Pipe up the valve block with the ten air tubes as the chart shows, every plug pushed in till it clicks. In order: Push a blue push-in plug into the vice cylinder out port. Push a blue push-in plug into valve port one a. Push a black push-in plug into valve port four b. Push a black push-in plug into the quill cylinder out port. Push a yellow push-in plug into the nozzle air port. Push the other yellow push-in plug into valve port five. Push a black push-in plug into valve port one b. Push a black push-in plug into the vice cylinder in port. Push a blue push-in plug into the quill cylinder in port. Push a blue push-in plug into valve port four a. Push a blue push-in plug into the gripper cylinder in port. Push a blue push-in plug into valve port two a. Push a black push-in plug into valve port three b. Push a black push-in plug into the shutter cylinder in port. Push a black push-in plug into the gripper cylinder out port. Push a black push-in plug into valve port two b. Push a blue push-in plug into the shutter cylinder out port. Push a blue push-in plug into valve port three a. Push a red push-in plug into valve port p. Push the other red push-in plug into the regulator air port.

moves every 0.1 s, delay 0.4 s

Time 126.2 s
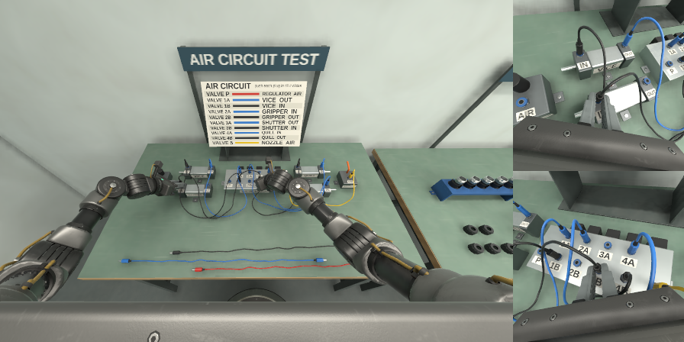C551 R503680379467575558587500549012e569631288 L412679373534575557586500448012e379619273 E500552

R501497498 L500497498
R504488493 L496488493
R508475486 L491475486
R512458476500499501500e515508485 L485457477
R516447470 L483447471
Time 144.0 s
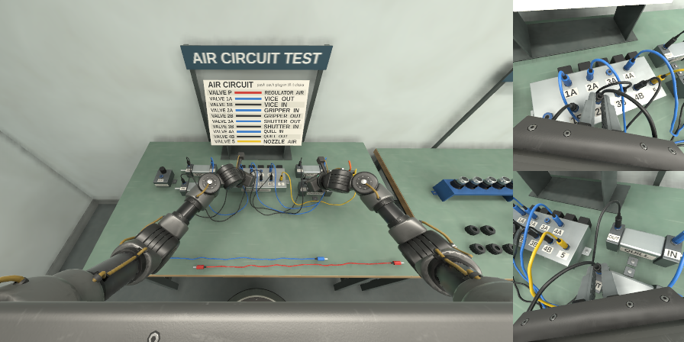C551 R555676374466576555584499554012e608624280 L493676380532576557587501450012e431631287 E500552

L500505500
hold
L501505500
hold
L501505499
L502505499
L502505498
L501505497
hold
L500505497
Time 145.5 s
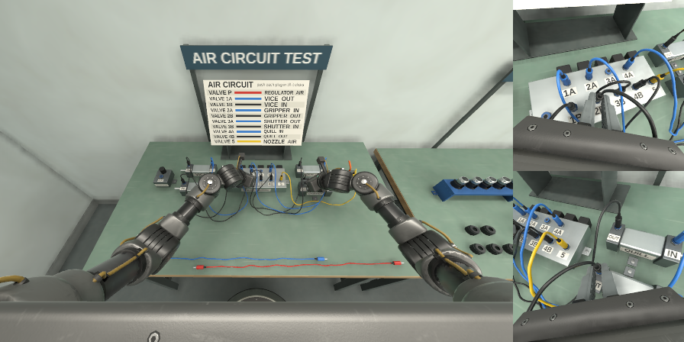C551 R554676374466576555584500554012e608624279 L493677380532576557587500450012e431631287 E500552

L499504500
L499505500
L499505500498500500500
hold
L499504499
L499504499499501500500
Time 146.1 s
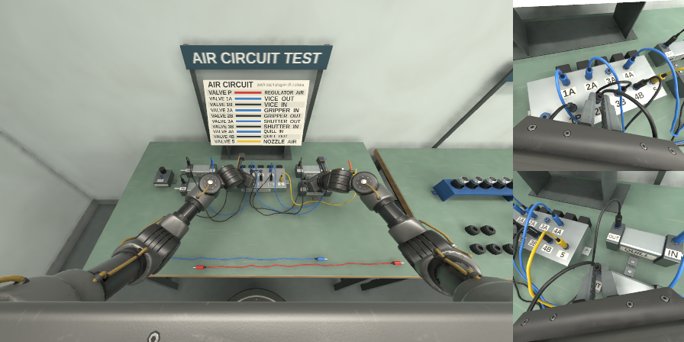C551 R554676374466577555584499554012e607624279 L493677380532576556587500450012e431631287 E500552

L499505499
L499505499498500500500
L499506499
hold
L499507499498501501500
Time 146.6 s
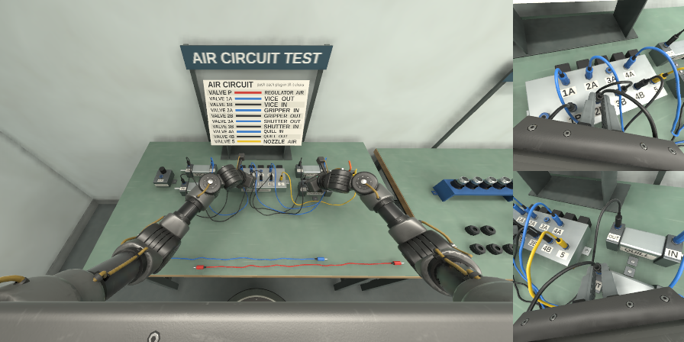C551 R554676374466577555584499554012e607624279 L493678380533576555586499450012e431631287 E500552

hold
L499506499498500500500
hold
L500501501500500500500
hold
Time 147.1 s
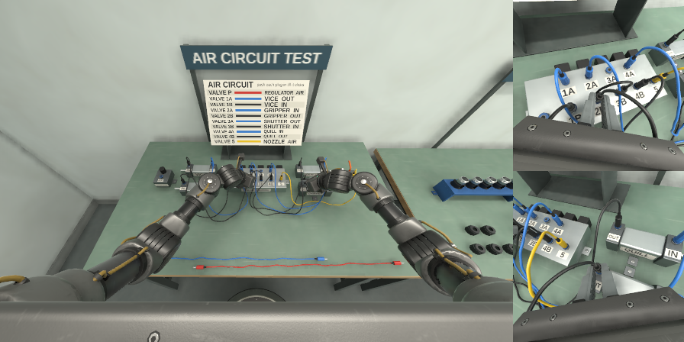C551 R554676374466576555584499554012e607624280 L493678380534577555586498449012e432631287 E500552

hold
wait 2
R500506501 L500505501
R500512501 L500509501
R500515501 L500514501
R500518501 L500517501
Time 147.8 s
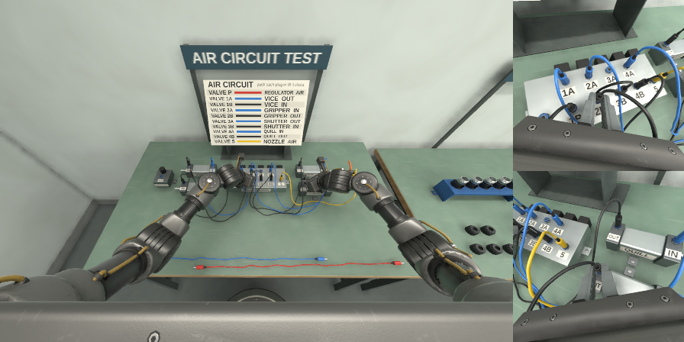C551 R554676374466577555584499554012e607624279 L493678380534577554586498449012e432631287 E500552

L500517501
R500514501
hold
hold
R500508501 L500508501
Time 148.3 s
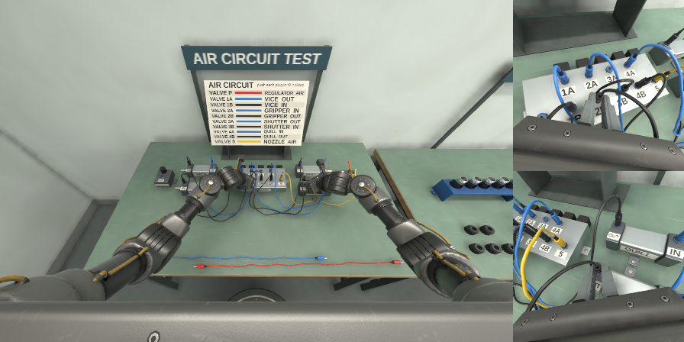C551 R555679375465575556585499553012e607625280 L493680381535575556586498449012e432631288 E500552

R500503501497500499510 L500503501497500501510
R500502501 L500502501
R500501501499500499500
hold
R500496498 L499497498
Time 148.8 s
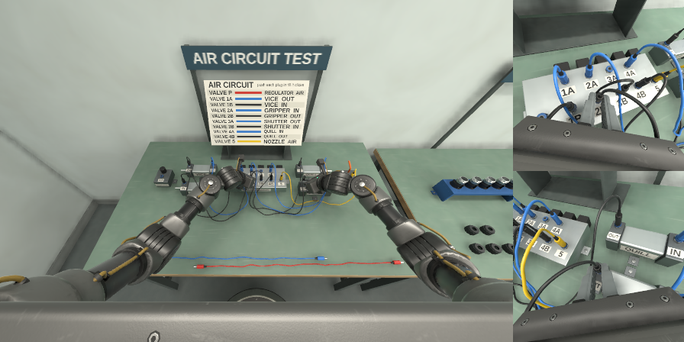C551 R555678374465575556585499553012e607625279 L493680381534576556586498449012e432631288 E500552

R504487493 L495487492
R509475486 L491475486
R515458477 L487458477
R517447471 L484447471500501500500
R516450474 L484449475
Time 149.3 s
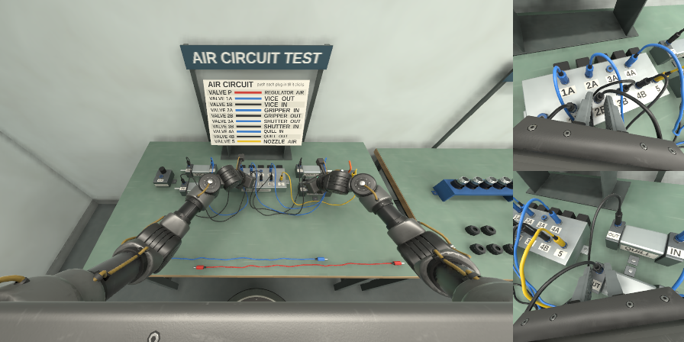C552 R555677373466577555585499553022e608624278 L493678379534577554586498449022e431631286 E500552

R511462482 L488462484
R506480492 L494480493
hold
R500500501
hold
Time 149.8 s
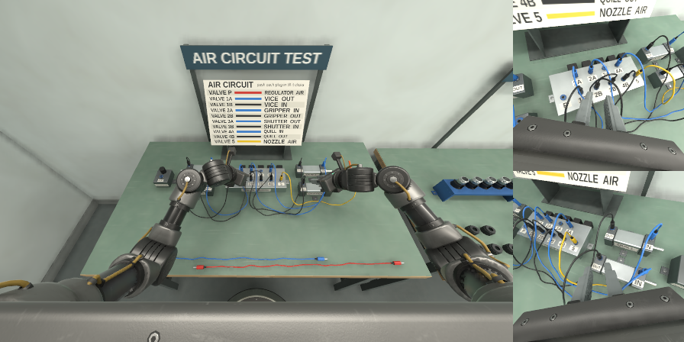C551 R562656362466576555585499553022e619619275 L486658369534576555586498449022e430635280 E500552

hold
hold
L500500500
R501500500 L500500500
L500499500
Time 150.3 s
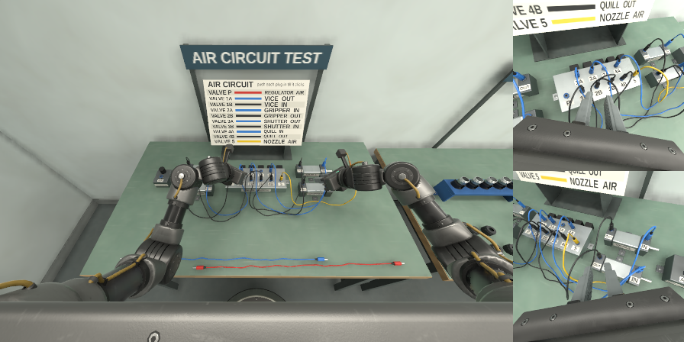C552 R563653361466577555585499553022e622616274 L485655367534577554586498449022e434635279 E500552

R500500499
hold
hold
hold
B497500500
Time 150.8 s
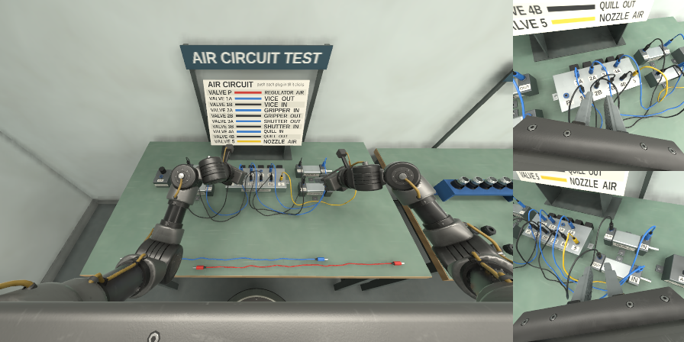C552 R563653360466577555585499553022e622616274 L485654367534577554586498449022e434635280 E500552

B489500500
B477500500
B464500500
B454500500
B446500501
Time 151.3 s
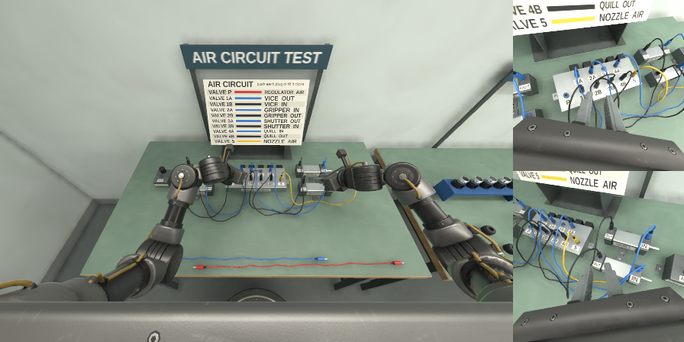C552 R563653360466577554584499553022e622616274 L485654367534577554586498449022e434635279 E500552

L500499498 B440500501
B438500501
B438500501
B438500501
B443500500
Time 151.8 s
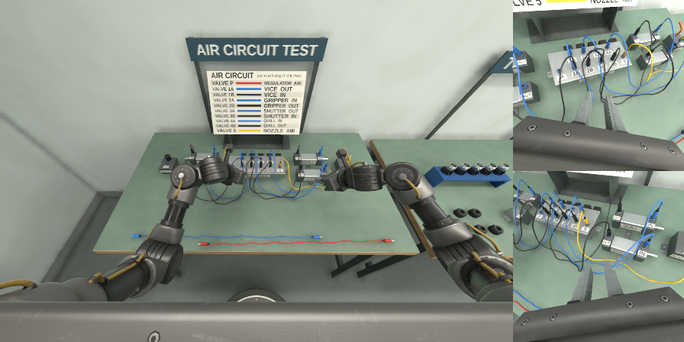C551 R563653360466577555584499554022e622616278 L485654367534577554586498449022e434635283 E500552

B451500500
B460500500
B471500500
B484500500
hold
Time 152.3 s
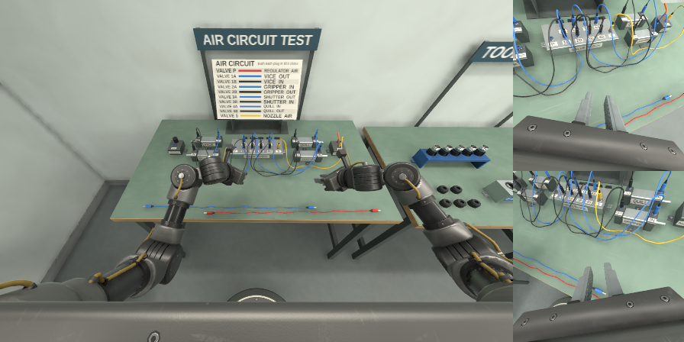C551 R563653361466576555585499553022e622616278 L485654368534577554586498449022e434635284 E500552

hold
hold
hold
hold
R500504499501497496504 L492504499500502505500
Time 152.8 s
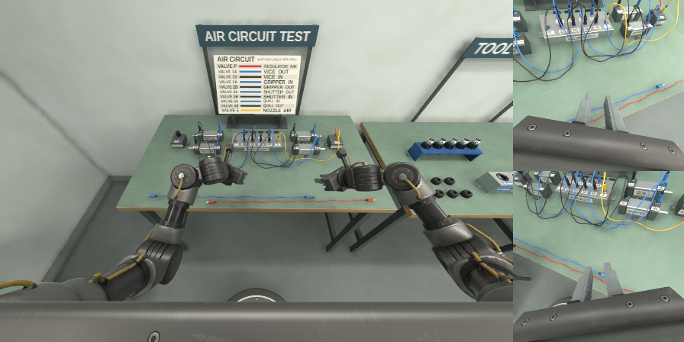C551 R563653361466577555585499553022e622616275 L485654367534577554586498449022e434635280 E500552

R499511501502494491500 L482512502498504511500
R498521503504489483500 L465522505496507519500
R497528505505485476500 L452530506495510527500
R497533504504483470500 L441533505493512532500
R496534504502482467500 L435533504492513534500
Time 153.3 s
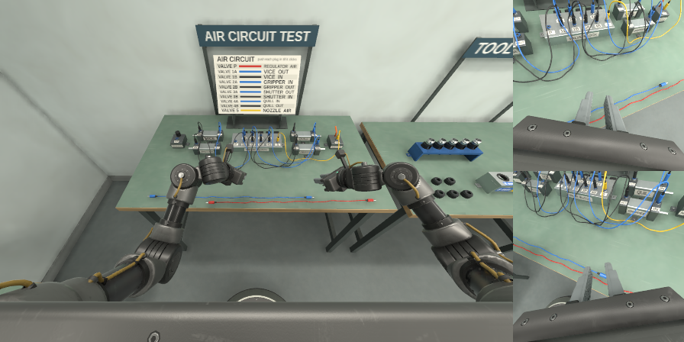C551 R563654361467577554583496556026e621616275 L483655368532578553585502447022e433635281 E500552

R496533504500483465500 L432531502490514534500
R496531504498484464500 L431529501488515534500
R495528503495485463500 L430526500487515533500
R496525503493486463500 L430523499486514532500
R495522501490487463500 L429520496484514531500
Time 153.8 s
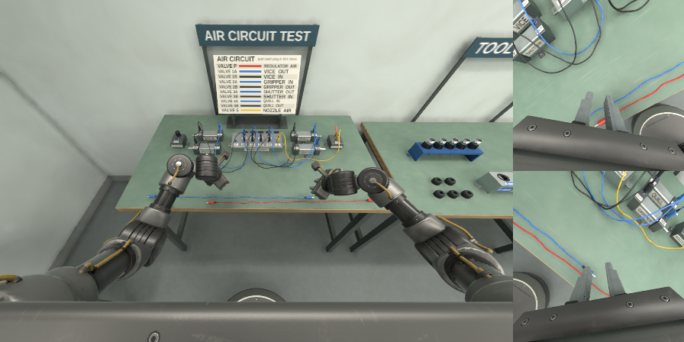C551 R561669363491584553554460574026e615618280 L457671370498591541564533431022e423629289 E500552

R495517499487488464500 L430516494483514529500
R494513497484489465500 L430513492482514527500
R493509495482489466500 L431510491480514525500
R493505493480490469500 L435507490479513522500
R494502491479492472500 L441504490480512519500
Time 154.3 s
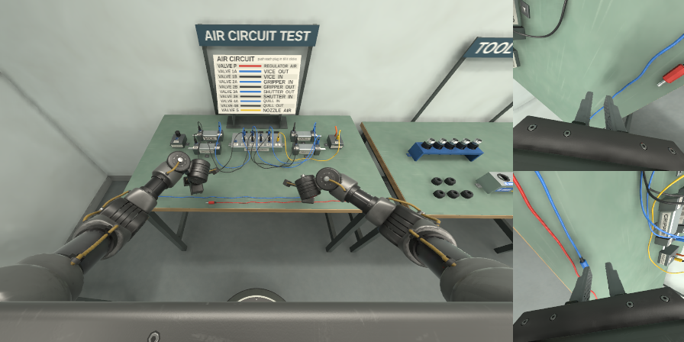C552 R559683364533583545502451587026e597618294 L421683369455586525521537410022e410617299 E500552

R495500492483494479500 L456502492485509514500
R497499493489497487500 L472500494490506508500
R499499496494499494500 L487499496495503504500
hold
hold
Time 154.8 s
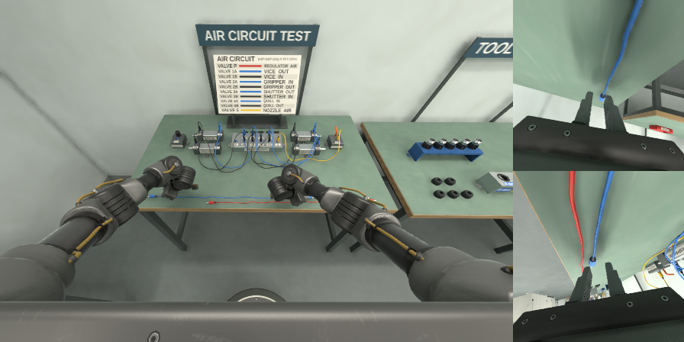C552 R557686361567568530468490594026e567617304 L388687364428569512489506401022e406609305 E500552

hold
hold
R510504504501501500500 L488503499500499501500
R520508508501502500500 L477506499501499501500
R520510508 L478511499501499501500
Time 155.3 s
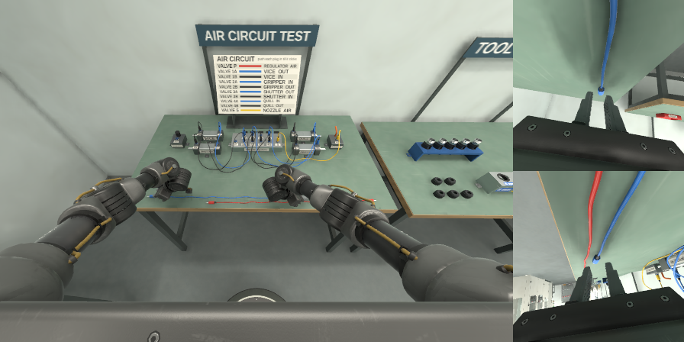C552 R556686360572564526466500594026e558615305 L383687363425566510485499401022e404608306 E500552

R511509505 L489515500
R504506503 L497512500
R502502504 L499506500501500500478
R500504503
R499507502
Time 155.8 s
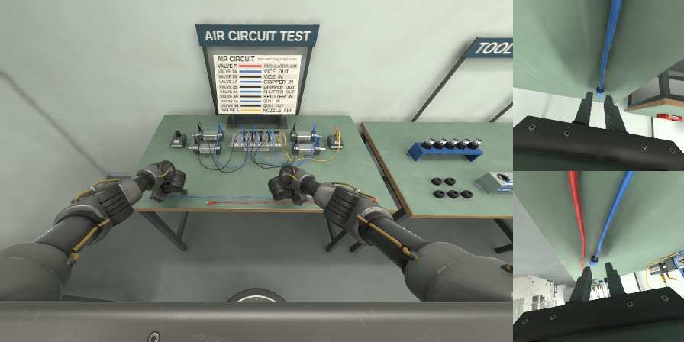C552 R562689363573564525468500595026e561613307 L376690363424564510487499401022e403607305 E500552

R499508501
hold
hold
R500502500
R500502500500500500474
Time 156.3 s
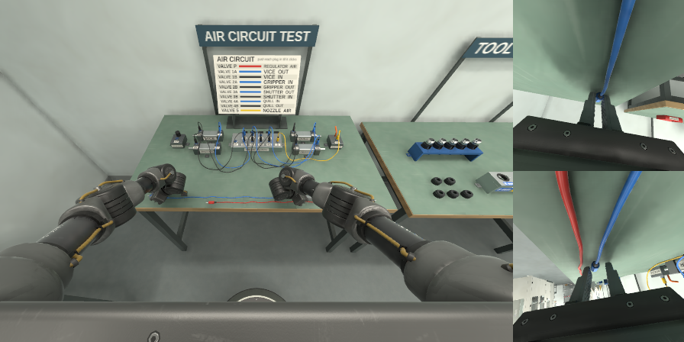C551 R563692364573564525468499595026e559613308 L375692363424564510487500401012e405608306 E500552

hold
hold
hold
hold
hold
hold
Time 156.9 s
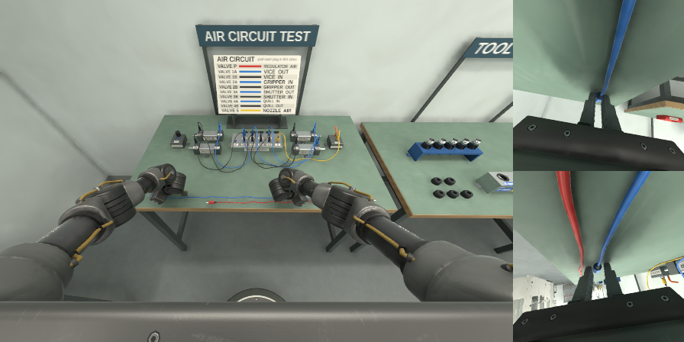C551 R563692364573564525468500595014e559613308 L376692363424564510487500401012e405608306 E500552

hold
R499496503500500501500 L501497502
R497489505501501502500 L502490503501501498500
R494475513506503505500 L503477507506501494500
R490463520511505510500 L505465511512502489500
R485453531518508517500 L507455516519502481500
R481450539522510524500 L512451519524501474500e444480474
R476452541523511529500 L521452518525498468500e450482473
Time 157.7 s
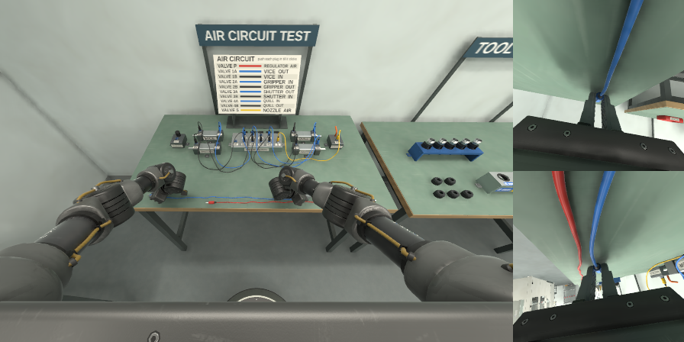C552 R562689364572565525469498595012e561612307 L376690363425566512486502401012e399607303 E500552

R472457538522512533500 L531455516523496464500
R468465531519512537500 L543461511519493462500
R464471524517511539500 L552467506516490460500
R460479515513511540500 L561476501511487459500
R456485509509511541500 L566481498508485459500
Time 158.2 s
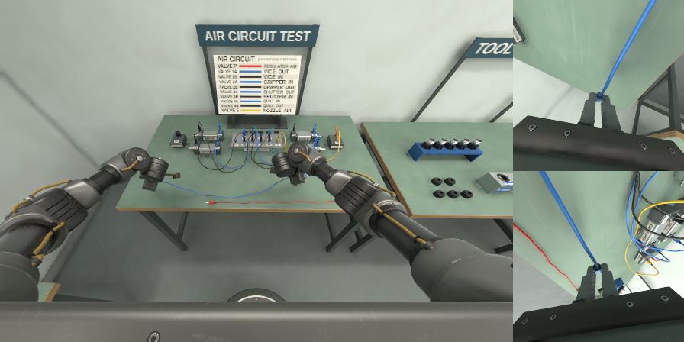C551 R554668380553576537489463592012e570608311 L382670371451579536492537407012e379600295 E500552

R451490504504512542500e497516486 L573486497504483459500
R448493501501512542500 L574489497500481460500
R447495499497513541500 L573492499496480462500
R450496498494512537500 L566493500494481466500
R459497499494510528500 L552495500494485474500
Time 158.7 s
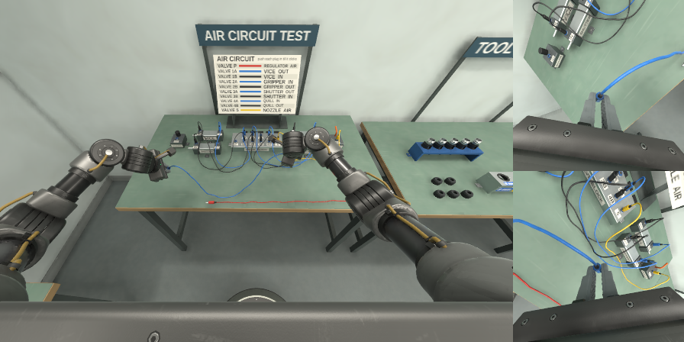C551 R535654391507585552539450577012e576611308 L408655374499585553540549423012e373602286 E500552

R472498499495507519500 L534496501496490483500
R486498499497504509500 L516498500498495491500
R494499499 L506499500
hold
hold
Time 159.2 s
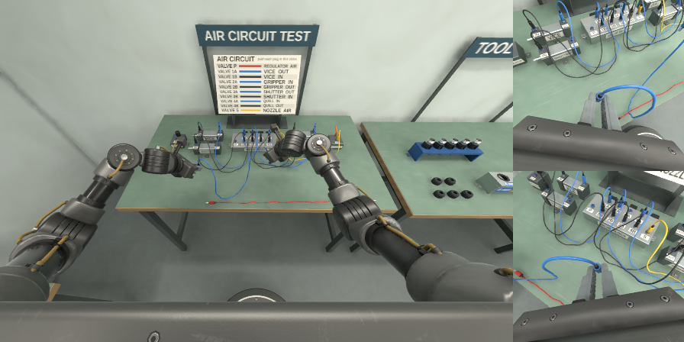C552 R511651391465578551575492565012e567619302 L441651373531578554581507442012e385614287 E500552

hold
hold
B505500500
B516500500
R500501501500500501500 B528500500
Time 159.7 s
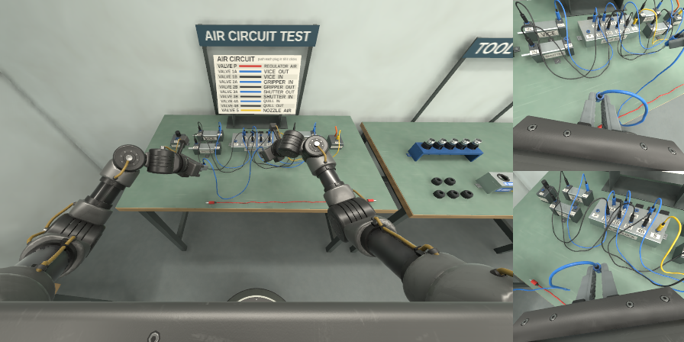C552 R507651391460577550578499562012e564619301 L446650373535576554584500446012e388615287 E500552

B539500500
B548500500
B556500500
B561500500
R500500500 B564500499
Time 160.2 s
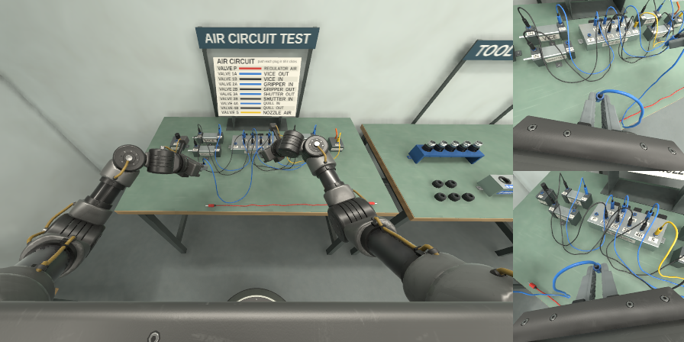C551 R507650392460576551578499562012e564620303 L446649374535576555584500446012e388615289 E500552

B563500499
B560500500
B555500500
B548500500
B538500500
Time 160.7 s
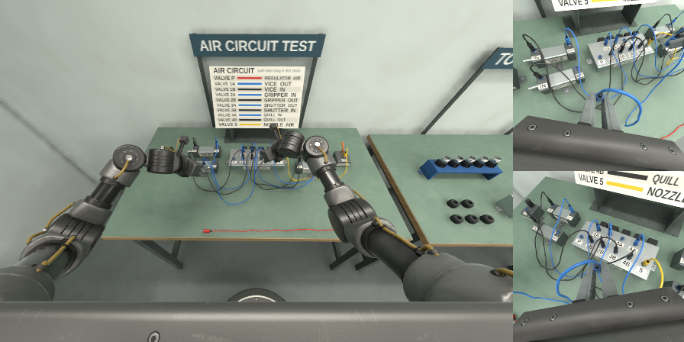C551 R507651391460576551578500562012e564620301 L446650373535576554584500446012e388615288 E500552

B527500500
B515500500
hold
hold
hold
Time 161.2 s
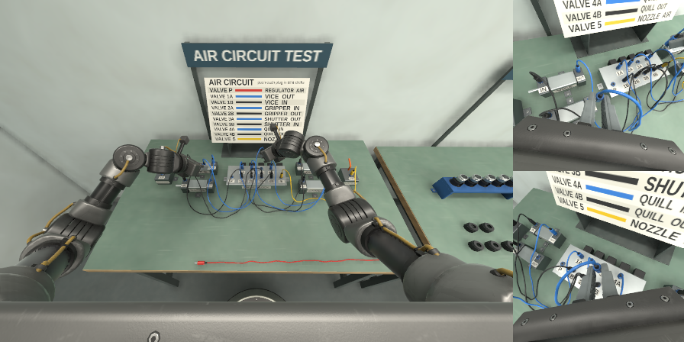C552 R507652391460577550578500563012e564619300 L446651373535577554584499446012e388615286 E500552

hold
hold
hold
R500510500 L500510500
R499522499 L500522499
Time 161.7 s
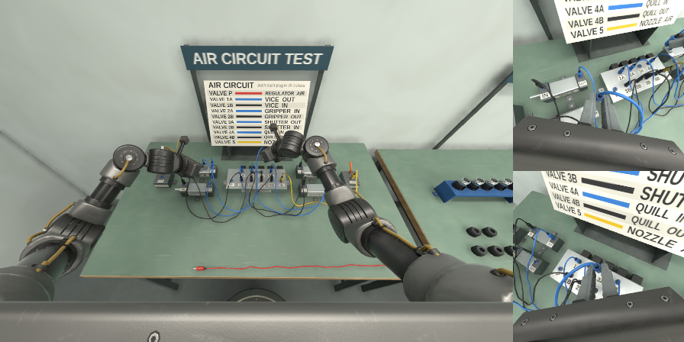C551 R507651392460576551578500562012e564620302 L446650374535576554584500446012e388615288 E500552

R499537498 L500537498
R499545500 L499546500
R500543500 L499543500
R500533500 L499532500
R500517499 L499517499
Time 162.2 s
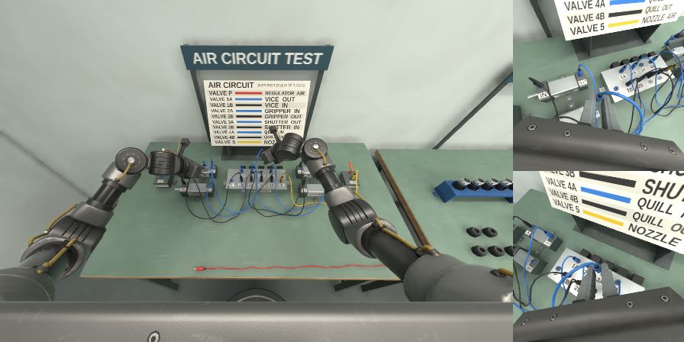C551 R507655391460577550578500563012e565620300 L446654374535577554584500446012e388617286 E500552

R500505499 L500506499
hold
hold
hold
hold
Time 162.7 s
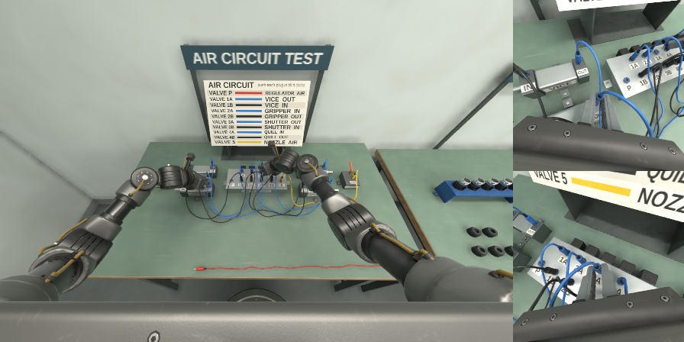C552 R507673391460576550578500563012e565622298 L445672373535576554584500446012e391623280 E500552

R499502502 L498504499
R497504503 L497508498
R497508502 L497512498
R499511500 L498512500
R500508499 L500508500
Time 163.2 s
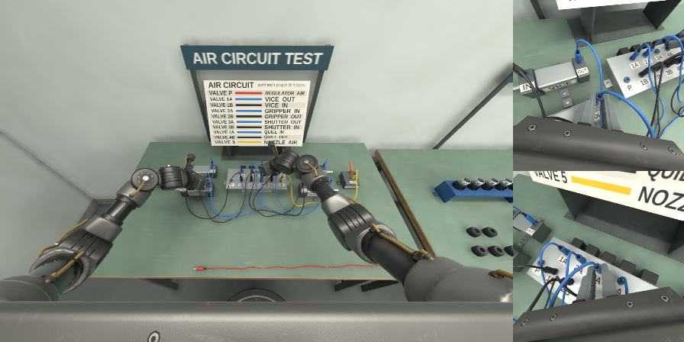C552 R507673391460576550578500563012e565622298 L445672373535577554584500446012e391623280 E500552

hold
R500501500
hold
hold
R500506500 L500508500
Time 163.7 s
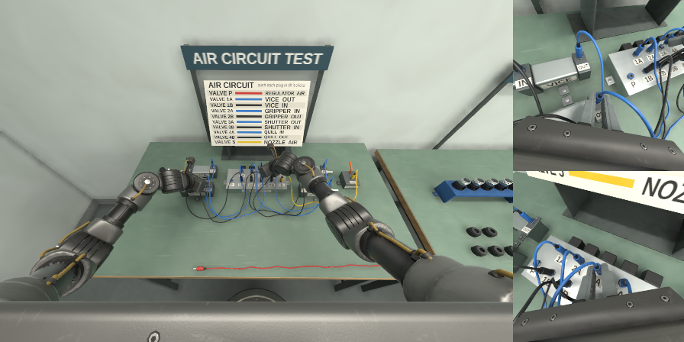C551 R506677392460576551578500562012e563622299 L445676373536576554584499446012e391624279 E500552

R500511500 L500511500
R500514500 L500514500
R499515500 L500517500
R499514500 L500517500
hold
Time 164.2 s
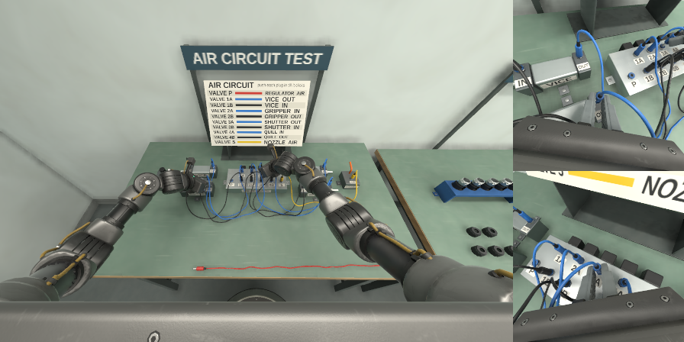C551 R506677392460576551578500562012e563622299 L445677373535576554584500446012e392624279 E500552

hold
hold
hold
R500505500 L500507500
R500501500498500499510 L500502500497500501510
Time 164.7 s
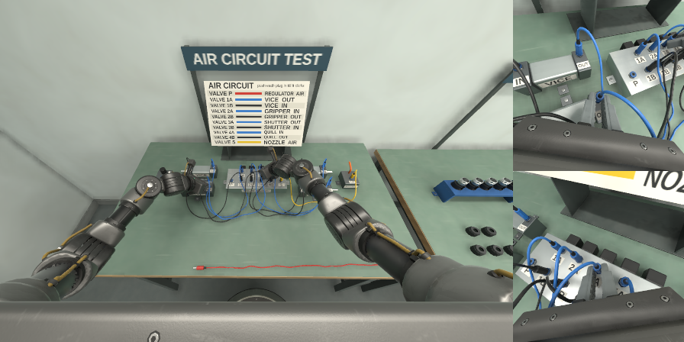C551 R506680393460575552578499562012e562622300 L444679374536575556584500446012e392625279 E500552

L500501500
R500500500
hold
R501497499 L499497499
R505488494 L496487493
R510475487 L491474486
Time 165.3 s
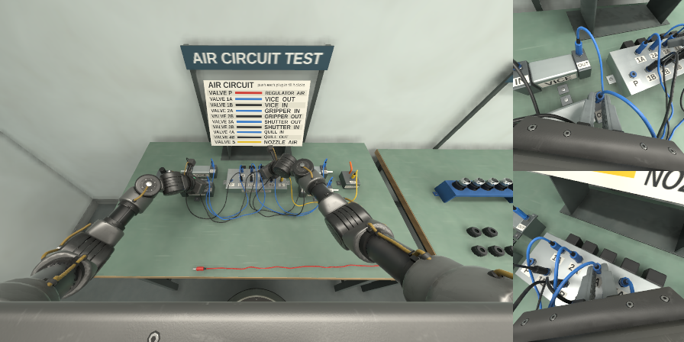C552 R506680392460576551578499562014e563622298 L445679373535576554584500446020e392624278 E500552

R516458478500499501500 L485458477
R520447473 L482447471
R520450477 L484449474
R514462485 L489462482
R507480493 L494480493
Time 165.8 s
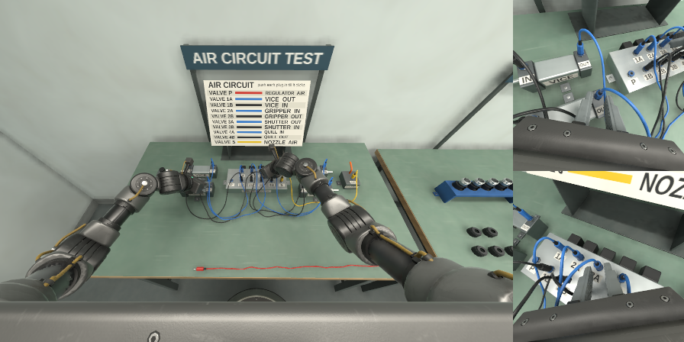C552 R508675389460577551578500562022e566624295 L443674370535577554584500446022e389623276 E500552

L498493499
hold
R499499500500500500500
hold
R500499499
